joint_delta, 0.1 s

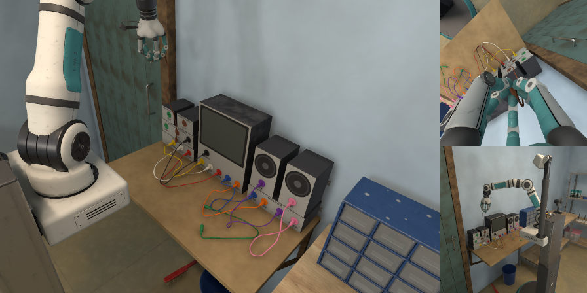R joints -33 20 82 0 69 34, 567 333 511, 15 9 -98, 99 -1 15, 15, tips 0 -16 143, 9 -4 146, 8 11 145, -11 13 145, -13 -5 146. Torso joints 894. Base. Camera -96 -623 853, 63 55 -55, 69 -72 7

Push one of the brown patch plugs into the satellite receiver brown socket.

R500500500500500500486t500515490i474505480m480487484r519482483l529507477 B500500500
